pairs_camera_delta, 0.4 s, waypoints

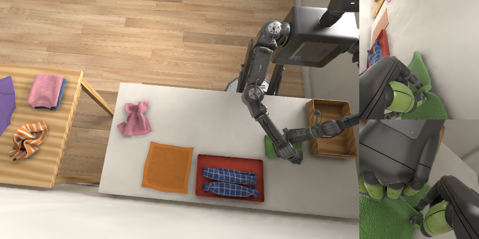R 589 193 1085, 0 28 96, 99 10 -3, 2, tips 15 32 125, 17 52 126, 7 45 63, -10 42 56, -22 42 51. L 599 115 1109, -3 51 86, 99 10 -2, 0, tips 14 -40 124, 16 -57 125, 7 -44 64, -9 -41 58, -21 -41 52. Base. Camera 1125, 0 -29 -96

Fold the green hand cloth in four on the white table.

R: position x=+0 y=-9 z=-29 rotation rx=-0.5 ry=+0.4 rz=-0.1 grip=-2 thumb thumb_x=+4 thumb_y=+33 thumb_z=-15 index index_x=+7 index_y=-34 index_z=-20 middle middle_x=+0 middle_y=-1 middle_z=+1 ring ring_x=-1 ring_y=+0 ring_z=+0 little little_x=+0 little_y=+0 little_z=+0 | L: position x=+0 y=-11 z=-29 rotation rx=-0.4 ry=-0.3 rz=+0.1 thumb thumb_x=+5 thumb_y=-31 thumb_z=-15 index index_x=+6 index_y=+29 index_z=-15 middle middle_x=+0 middle_y=-1 middle_z=-2 ring ring_x=-1 ring_y=-1 ring_z=-2 little little_x=+0 little_y=-1 little_z=-1 | base forward=+0 left=+0 turn_left=+0.0
